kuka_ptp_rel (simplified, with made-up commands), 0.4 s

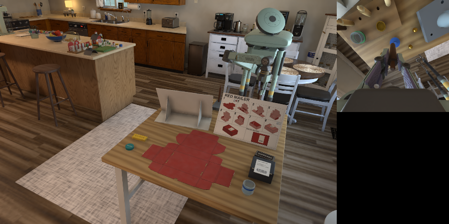R joints 52 111 -72 116 -64 95 -82, 617 81 217, 1 0 -100, -48 -88 -1, 20. Torso joints 615. Base. Camera 2434 225 927, -78 -41 -48, -47 88 2

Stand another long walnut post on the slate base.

PTP_REL {A1 15.43, A2 -4.52, A3 5.71, A4 7.40, A5 0.35, A6 3.72, A7 -7.01}
GRIP(11.9)
